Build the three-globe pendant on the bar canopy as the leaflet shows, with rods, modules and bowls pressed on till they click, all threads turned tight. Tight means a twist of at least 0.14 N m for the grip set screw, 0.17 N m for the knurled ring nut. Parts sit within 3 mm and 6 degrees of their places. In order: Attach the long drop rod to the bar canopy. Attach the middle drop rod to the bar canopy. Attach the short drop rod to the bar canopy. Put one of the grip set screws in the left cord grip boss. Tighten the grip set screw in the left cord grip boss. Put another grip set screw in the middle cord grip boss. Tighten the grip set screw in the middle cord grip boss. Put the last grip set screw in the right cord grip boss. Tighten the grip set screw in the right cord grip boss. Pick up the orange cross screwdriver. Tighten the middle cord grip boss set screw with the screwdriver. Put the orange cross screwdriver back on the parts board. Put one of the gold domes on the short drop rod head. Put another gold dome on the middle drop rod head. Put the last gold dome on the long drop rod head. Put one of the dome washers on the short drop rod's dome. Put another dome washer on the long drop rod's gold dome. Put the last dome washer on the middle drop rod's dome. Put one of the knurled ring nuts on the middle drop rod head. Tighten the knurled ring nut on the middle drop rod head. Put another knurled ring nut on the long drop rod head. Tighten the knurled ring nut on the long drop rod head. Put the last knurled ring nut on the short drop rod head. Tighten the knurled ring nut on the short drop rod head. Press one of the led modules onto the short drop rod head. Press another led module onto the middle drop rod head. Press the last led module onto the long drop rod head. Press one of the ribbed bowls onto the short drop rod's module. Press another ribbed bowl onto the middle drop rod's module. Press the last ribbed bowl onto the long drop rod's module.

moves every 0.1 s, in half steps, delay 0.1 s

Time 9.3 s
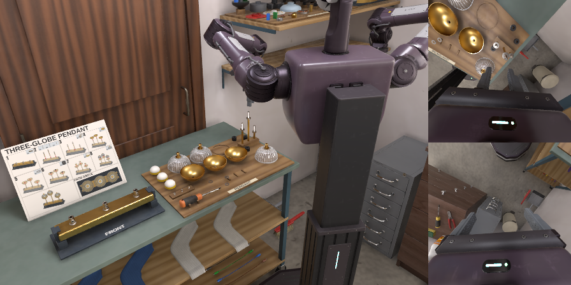C529 R673644623504600494408506538110e700556561 L537673646500600499550501587036e504575585

L500524526502542499500e525528520
L499510510503520501500
L497502499503506501500
L498498497
hold
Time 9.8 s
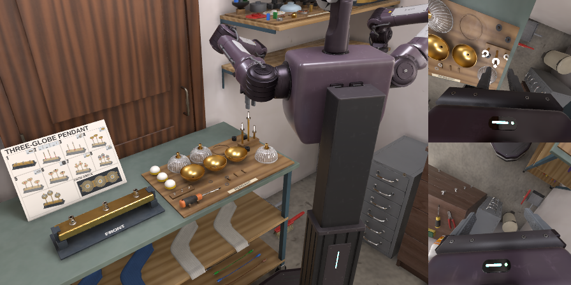C529 R673644623504600494408506538110e700556561 L538676650500600500566500575036e507578587

hold
hold
hold
L490518492499500498482
L484536487e485536503
